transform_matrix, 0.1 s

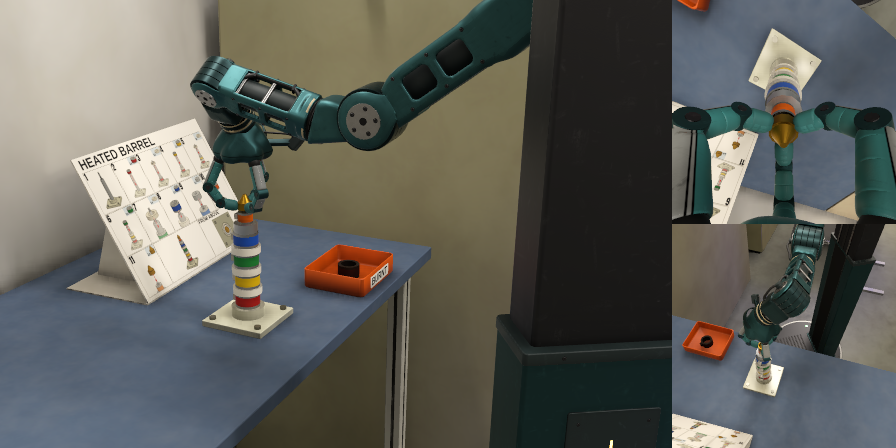R 393 425 207, 0 0 -100, -84 54 0, 21, tips 0 -20 136, 16 9 136, -15 9 136. Base. Camera -1011 436 652, 94 -11 -32, -12 -99 0
matrix: -0.536 -0.844 -0.002 0.393 -0.844 0.536 0.002 0.425 -0.001 0.003 -1.000 0.207; gripper: 0.021; thumb: 0.000 -0.020 0.136; index: 0.016 0.009 0.136; middle: -0.015 0.009 0.136
base: 0.000 0.000 0.000

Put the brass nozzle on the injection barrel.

matrix: -0.816 -0.578 0.001 0.393 -0.578 0.816 0.002 0.424 -0.002 0.001 -1.000 0.207; gripper: 0.006; thumb: 0.000 -0.013 0.132; index: 0.006 0.001 0.128; middle: -0.004 0.001 0.128
base: 0.000 0.000 -0.001
